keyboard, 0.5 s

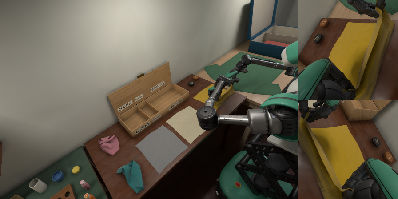R 533 799 992, 19 98 -6, -93 20 30, 0, tips 13 41 124, 17 51 126, 4 48 125, -12 47 122, -27 77 109. L 383 808 856, 3 98 -21, 10 -21 -97, 0, tips 15 -39 125, 18 -50 125, 4 -47 126, -13 -47 122, -28 -48 109. Base. Camera 1692, -10 65 75, 99 15 0

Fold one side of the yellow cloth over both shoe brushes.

R> a11 f12 w12 k2 e3 l6 little 0 -1 0 L> a9 f8 w11 k6 q3 l1
